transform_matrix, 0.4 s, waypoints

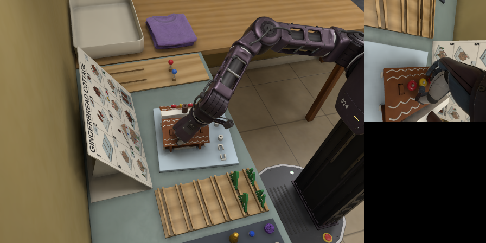R 615 -109 961, -11 -61 -78, 78 44 -45, 18, tips 14 19 90, 14 61 91, 5 37 61, -8 34 54, -18 33 48. Base. Camera 818 435 1750, -20 -58 -79, -96 26 5
matrix: -0.619 0.778 -0.109 0.615 0.659 0.438 -0.612 -0.109 -0.428 -0.450 -0.784 0.961; gripper: 0.018; thumb: 0.014 0.019 0.090; index: 0.014 0.061 0.091; middle: 0.005 0.037 0.061; ring: -0.008 0.034 0.054; little: -0.018 0.033 0.048
base: 0.000 0.000 0.000

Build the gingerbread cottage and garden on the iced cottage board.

matrix: -0.332 0.942 -0.048 0.532 0.890 0.296 -0.348 0.005 -0.313 -0.158 -0.936 0.968; gripper: 0.017; thumb: 0.014 0.018 0.090; index: 0.014 0.061 0.092; middle: 0.005 0.037 0.062; ring: -0.008 0.034 0.055; little: -0.018 0.033 0.049
